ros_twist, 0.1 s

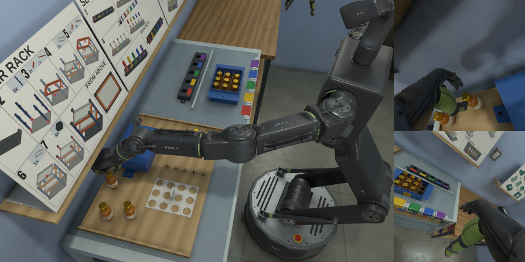R 314 -372 1167, 0 0 -100, 100 0 0, 96, tips 15 -12 123, 21 106 124, 4 106 125, -13 107 122, -28 104 102. L 652 613 943, 17 8 -98, -85 -49 -19, 37, tips 15 -20 125, 24 -73 125, 7 -73 125, -10 -41 66, -21 -39 59. Base. Camera 112 956 1778, 32 -58 -75, -88 -48 0

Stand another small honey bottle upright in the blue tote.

right_twist: {linear: {x: 0.000, y: 0.000, z: 0.000}, angular: {x: 0.00, y: 0.00, z: 0.00}}
right_gripper: {position: 0.096}
right_thumb: {thumb_x: 0.000, thumb_y: 0.000, thumb_z: 0.000}
right_index: {index_x: 0.000, index_y: 0.000, index_z: 0.000}
right_middle: {middle_x: 0.000, middle_y: 0.000, middle_z: 0.000}
right_ring: {ring_x: 0.000, ring_y: 0.000, ring_z: 0.000}
right_little: {little_x: 0.000, little_y: 0.000, little_z: 0.000}
left_twist: {linear: {x: 0.000, y: 0.000, z: 0.000}, angular: {x: 0.00, y: 0.00, z: 0.00}}
left_gripper: {position: 0.038}
left_thumb: {thumb_x: 0.000, thumb_y: 0.000, thumb_z: 0.000}
left_index: {index_x: 0.000, index_y: 0.000, index_z: 0.000}
left_middle: {middle_x: 0.000, middle_y: 0.000, middle_z: 0.000}
left_ring: {ring_x: 0.000, ring_y: 0.000, ring_z: 0.000}
left_little: {little_x: 0.000, little_y: 0.000, little_z: 0.000}
cmd_vel: {linear: {x: 0.000, y: 0.000}, angular: {z: 0.00}}
